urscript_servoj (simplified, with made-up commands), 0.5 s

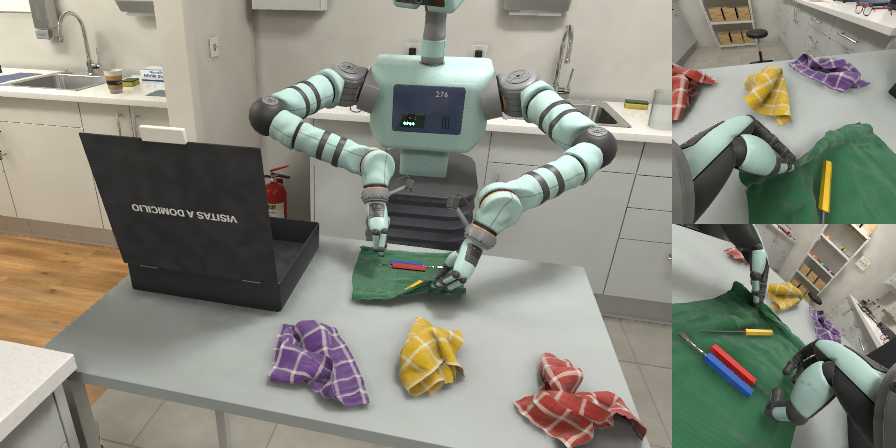R joints 81 48 -88 116 60 -80 124, 477 -62 40, -1 13 -99, 100 3 -1, 12, tips 14 22 91, 14 56 92, 6 37 62. L joints 75 45 -77 82 85 -45 94, 590 58 43, -17 -63 -76, -94 -12 31, 0, tips 8 -35 105, 14 -42 105, 5 -38 53. Torso joints 250. Base. Camera 1502 36 598, -88 -18 -43, -20 98 1
right: servoj([1.4134, 0.8333, -1.5415, 2.0208, 1.0385, -1.3965, 2.1668])
right: rq_move(218)
right: set_thumb([0.014, 0.022, 0.091])
right: set_index([0.014, 0.056, 0.092])
right: set_middle([0.006, 0.037, 0.062])
left: servoj([1.3013, 0.7935, -1.3399, 1.4376, 1.4825, -0.7877, 1.6331])
left: rq_move(255)
left: set_thumb([0.008, -0.035, 0.105])
left: set_index([0.014, -0.042, 0.105])
left: set_middle([0.005, -0.038, 0.053])
set_torso([0.250])
set_base([0.000, 0.000, 0.0000])

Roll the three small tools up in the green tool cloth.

right: servoj([1.4600, 0.8463, -1.5446, 1.9425, 1.0460, -1.1381, 1.8224])
right: rq_move(216)
right: set_thumb([0.014, 0.021, 0.091])
right: set_index([0.014, 0.057, 0.092])
right: set_middle([0.006, 0.036, 0.061])
left: set_thumb([0.014, -0.050, 0.099])
left: set_index([0.017, -0.028, 0.099])
